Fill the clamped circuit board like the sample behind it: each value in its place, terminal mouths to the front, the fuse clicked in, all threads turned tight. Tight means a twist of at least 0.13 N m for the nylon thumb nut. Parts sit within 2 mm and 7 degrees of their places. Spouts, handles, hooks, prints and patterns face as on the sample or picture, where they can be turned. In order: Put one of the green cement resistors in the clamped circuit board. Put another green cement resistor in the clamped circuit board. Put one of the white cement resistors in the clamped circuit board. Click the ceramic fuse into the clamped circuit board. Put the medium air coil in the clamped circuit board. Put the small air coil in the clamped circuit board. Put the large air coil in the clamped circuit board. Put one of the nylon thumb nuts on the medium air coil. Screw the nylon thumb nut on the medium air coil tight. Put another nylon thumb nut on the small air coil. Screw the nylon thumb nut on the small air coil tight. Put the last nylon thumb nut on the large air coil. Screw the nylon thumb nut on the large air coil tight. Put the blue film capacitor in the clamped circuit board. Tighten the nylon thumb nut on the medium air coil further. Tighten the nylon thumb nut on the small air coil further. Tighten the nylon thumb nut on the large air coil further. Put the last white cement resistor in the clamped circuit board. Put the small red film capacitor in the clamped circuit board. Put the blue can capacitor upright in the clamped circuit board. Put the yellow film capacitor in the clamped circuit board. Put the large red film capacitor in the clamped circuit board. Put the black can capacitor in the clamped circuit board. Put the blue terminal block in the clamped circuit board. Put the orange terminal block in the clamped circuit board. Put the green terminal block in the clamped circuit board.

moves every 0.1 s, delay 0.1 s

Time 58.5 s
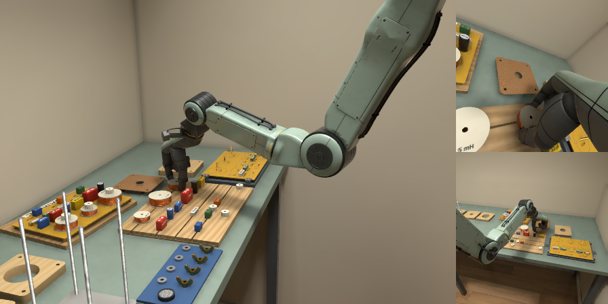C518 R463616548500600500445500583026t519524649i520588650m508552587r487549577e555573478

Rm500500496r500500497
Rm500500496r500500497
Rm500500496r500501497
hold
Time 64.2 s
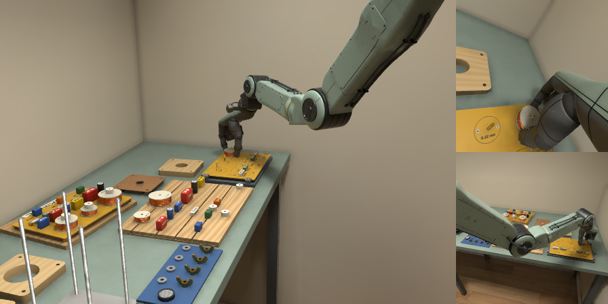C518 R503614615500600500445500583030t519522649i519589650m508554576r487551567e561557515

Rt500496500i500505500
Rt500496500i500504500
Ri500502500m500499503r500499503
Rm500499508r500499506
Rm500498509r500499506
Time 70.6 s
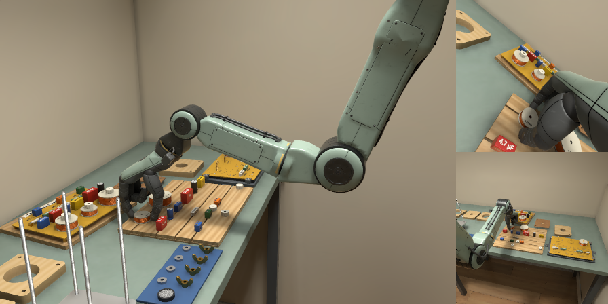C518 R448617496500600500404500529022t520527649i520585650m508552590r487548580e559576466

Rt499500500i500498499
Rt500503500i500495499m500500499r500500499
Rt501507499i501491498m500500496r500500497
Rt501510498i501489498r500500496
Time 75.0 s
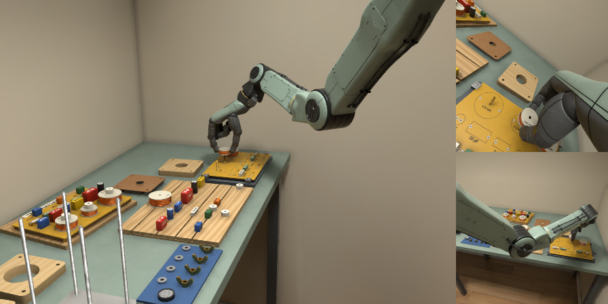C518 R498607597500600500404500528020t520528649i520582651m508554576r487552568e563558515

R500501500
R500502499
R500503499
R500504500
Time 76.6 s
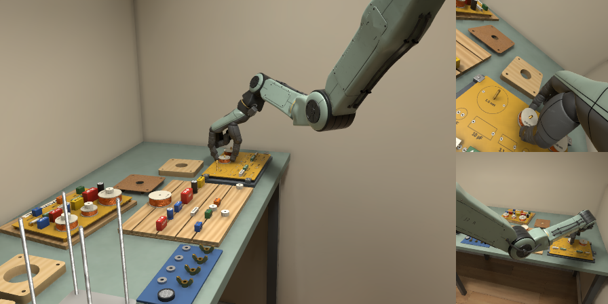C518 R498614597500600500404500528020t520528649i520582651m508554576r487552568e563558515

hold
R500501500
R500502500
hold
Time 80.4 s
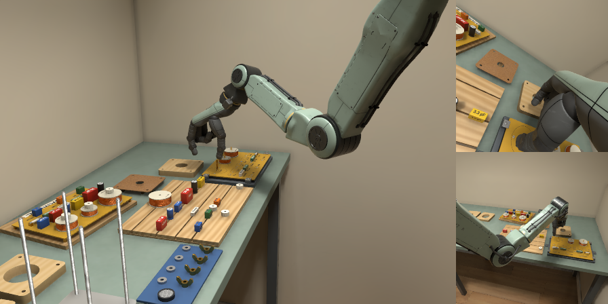C518 R483603571500600501412499547043t520513649i520599650m507553589r487549579e561570494

R474500454500507500500
R474500454499507500500
R474500454499507500500
R474500454500507500500
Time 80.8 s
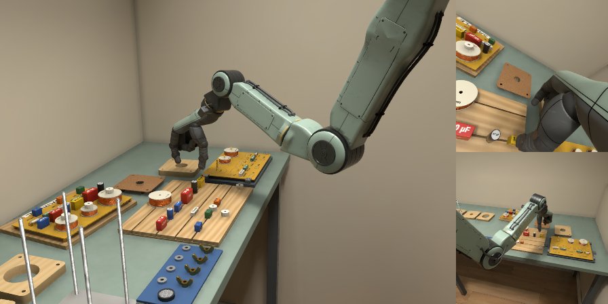C518 R470603548500600500419500558043t520513649i520599650m507553589r487549579e559574480

R475500455500507500500
R476501457499507500500
R479501462499507500500
R484503472500507500500
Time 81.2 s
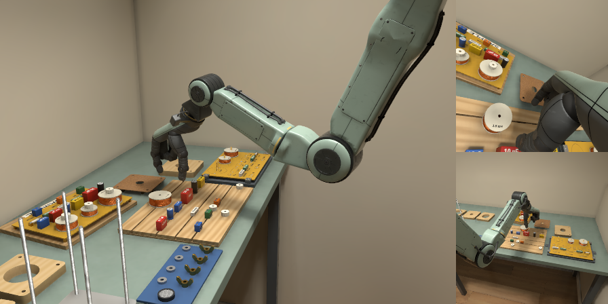C518 R459603528500600500426500567043t520513649i520599650m507553589r487549579e556574472

R490506483500507500500
R495504492
R499501498
hold
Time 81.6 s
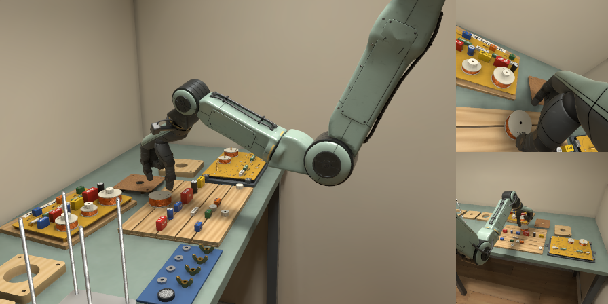C518 R455605521500600501431500573043t520513649i520599650m507553589r487549579e555574470

hold
R500504500
R500509500
R500514500
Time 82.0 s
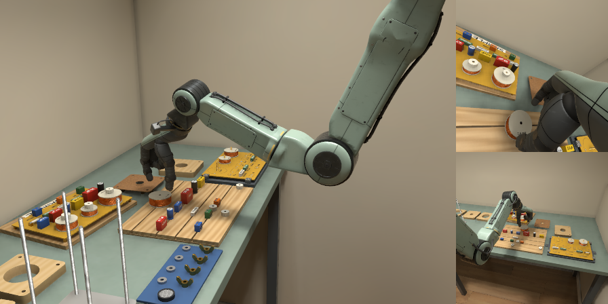C518 R455605521500600500431500572043t520513649i520599650m507553589r487549579e555574470

R500516500
R500515500
R501513499
R501510499
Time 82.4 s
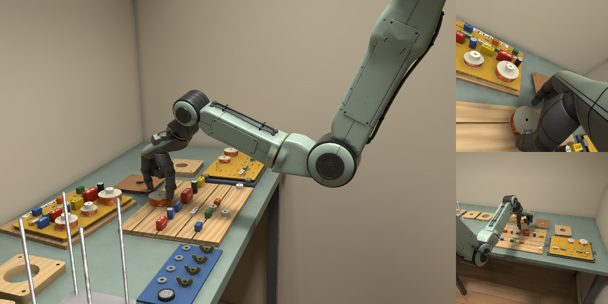C518 R455612521500600500431500572043t520513649i520599650m507553589r487549579e556575470

R500507500
hold
R500501500
hold
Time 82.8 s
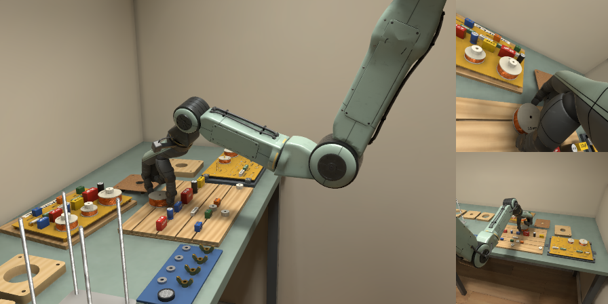C518 R455615521500600500431500572043t520513649i520599650m507553589r487549579e557575469

hold
Rt500502500i500498500
Rt500505500i500495500
Rt500505500i500495500
Rt500505500i500495500
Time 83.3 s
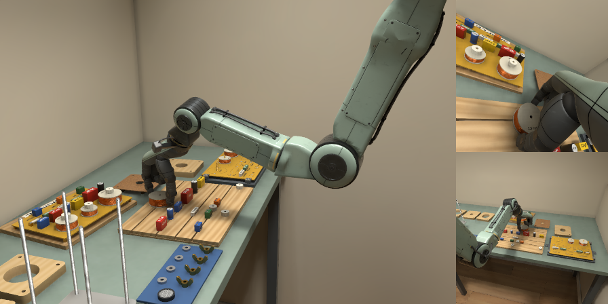C518 R456615521500600500431500572040t520515649i520597650m507553589r487549579e557575469

Rt500504500i499500500
Rt500501500i500499500
Rt500504500i500494500m500500499r500500499
Rt500508499i501490499m501500496r500500496
Rt500509499i501489499
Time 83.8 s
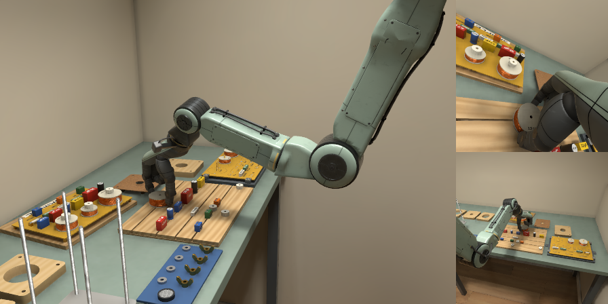C518 R456615521500600500431500572036t519518649i519594650m507553588r487549579e557575469

Rt501511499i502489499m500500496r500500496
Ri501489499m500500496r500500497
Rm500500496r500500497
Rm500500496r500501497
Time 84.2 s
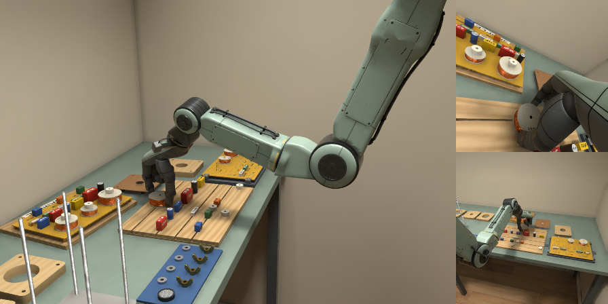C518 R456615521500600500431500572035t520519649i520593650m508553583r487549574e557575469

hold
Rm500500496r500501497
R500498500
R500492500m500501497r500501497
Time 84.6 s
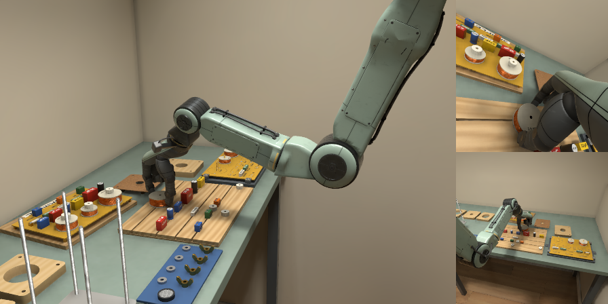C518 R456615521500600500431500572035t520519649i519593650m508553578r487550570e557575469

R500483501
R501472502
R505464506r499501499
R513469519
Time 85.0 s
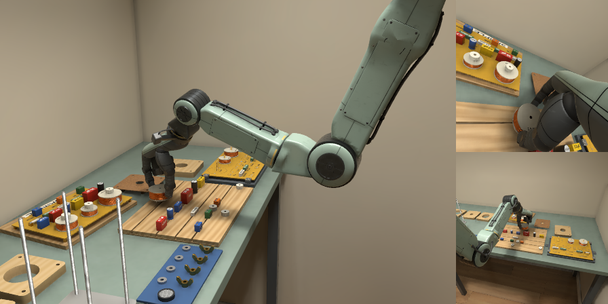C518 R456607522500600500431499572035t520519649i519593650m508554576r487551568e556575471

R521481533
R526491541499500500500
R527497542
R527499542
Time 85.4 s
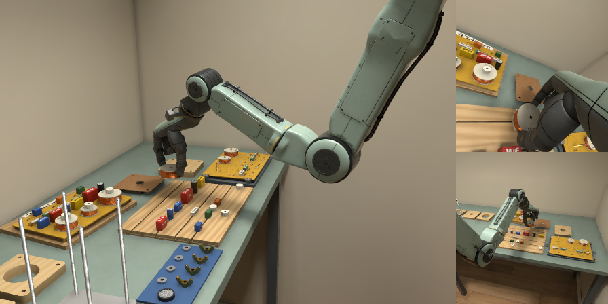C518 R464599534500600500431500572035t520519649i519593650m508554576r486551567e557574475

R528499541
R528499541
R528499542t499511499
R527499542
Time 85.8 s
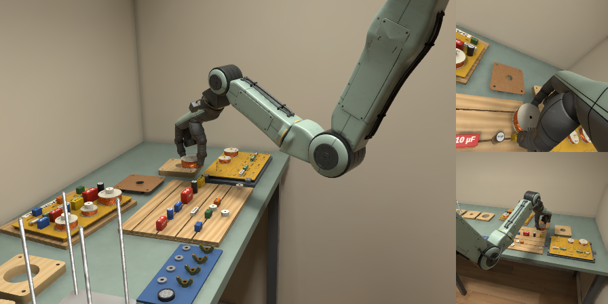C518 R478599555500600499431500572035t520519649i519593650m508554576r486551567e561573483

R526499541
R525501538
R522504532
R515508522
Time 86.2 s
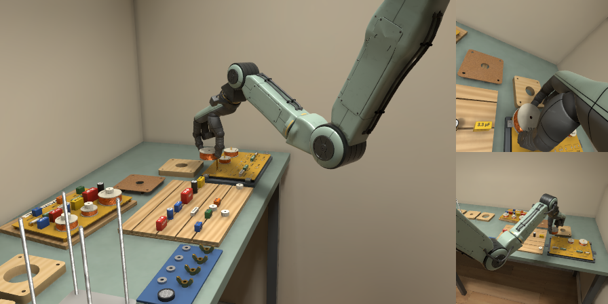C518 R488600571500600499431500572035t519519649i519593650m508554576r486551567e563572489

R507510511
R502506503501499500500
R500501500
hold
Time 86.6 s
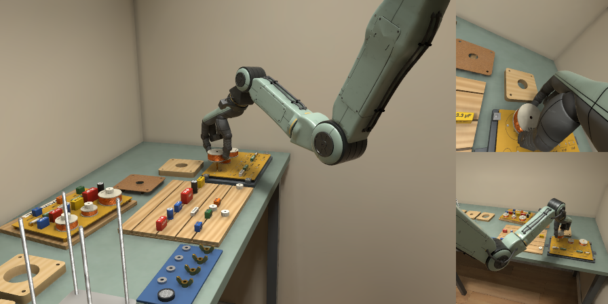C518 R492604577499600500430500572035t519519649i519593650m508554576r486551567e564571492

hold
R500500500
R500501500500501499500
R500503499
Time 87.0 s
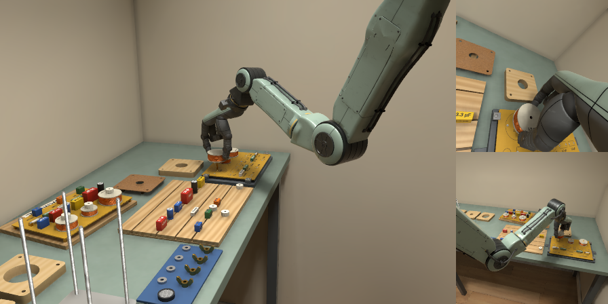C518 R492604578500600500431500572035t519519649i519593650m508554576r486551567e564571492

R499503499t502511499
R500502500
hold
hold
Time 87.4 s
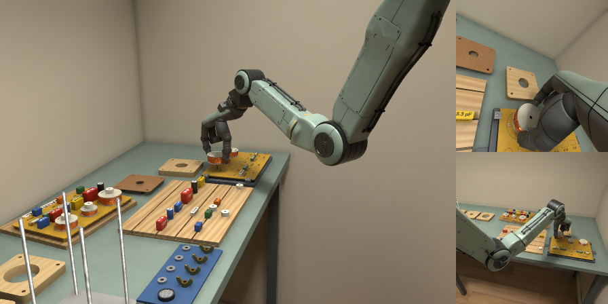C518 R492605578501600500431500572035t520519649i519593650m508554576r486551567e564571491

hold
R500505499
R500511499
R500513500
R500511500
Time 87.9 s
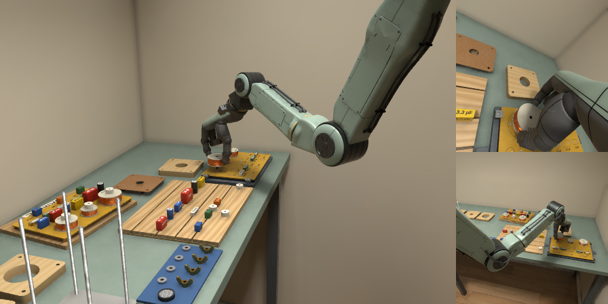C518 R492609577501600500431500572035t520519649i519593650m508554576r486551567e564572491

R500508500
R500505500
R500502500
hold
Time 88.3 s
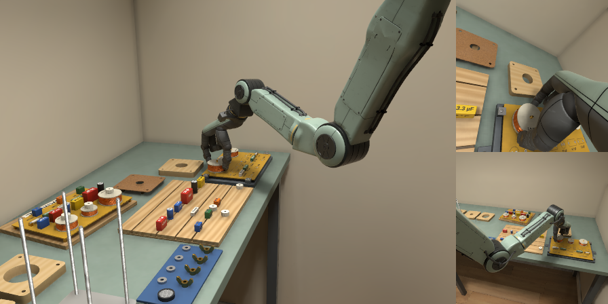C518 R492613578500600500431500572035t520519649i519593650m508554576r486551567e565572490

hold
R500500500
R500501500t500511498
hold
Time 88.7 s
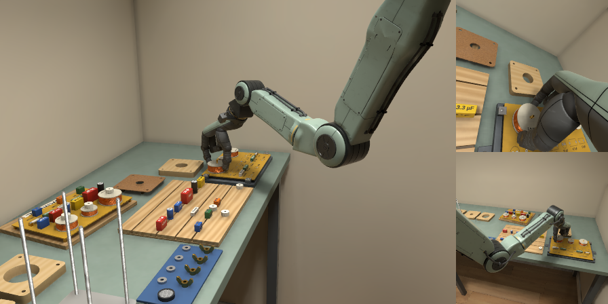C518 R492613578500600500431500572035t520519649i519593650m508554576r486551567e565572490

hold
R500501500t500505500i501495500
Rt500500501i500499500
Rt500499500i500501500
hold
Rt500499500i500501500
Ri500501500
